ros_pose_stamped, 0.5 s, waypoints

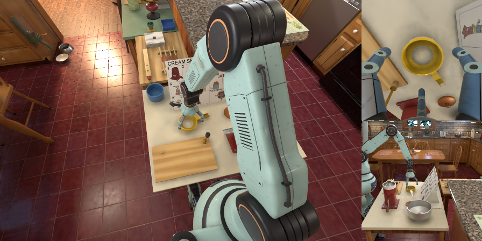R 426 95 78, 0 0 -100, 66 -75 0, 137, tips 0 -76 146, 66 38 146, -66 38 146. Base. Camera 36 200 795, 47 -7 -88, -15 -99 0
pose: {position: {x: 0.4264, y: 0.0951, z: 0.0781}, orientation: {x: 0.936, y: 0.351, z: -0.002, w: 0.000}}
gripper: {position: 0.1367}
thumb: {thumb_x: 0.0000, thumb_y: -0.0764, thumb_z: 0.1463}
index: {index_x: 0.0660, index_y: 0.0381, index_z: 0.1464}
middle: {middle_x: -0.0663, middle_y: 0.0380, middle_z: 0.1464}
base: {forward: 0.0000, left: 0.0000, turn_left: 0.000}

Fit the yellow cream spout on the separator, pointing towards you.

pose: {position: {x: 0.4280, y: 0.0976, z: 0.0675}, orientation: {x: 0.939, y: 0.343, z: 0.001, w: 0.002}}
gripper: {position: 0.1342}
thumb: {thumb_x: 0.0000, thumb_y: -0.0734, thumb_z: 0.1463}
index: {index_x: 0.0637, index_y: 0.0367, index_z: 0.1464}
middle: {middle_x: -0.0638, middle_y: 0.0365, middle_z: 0.1464}
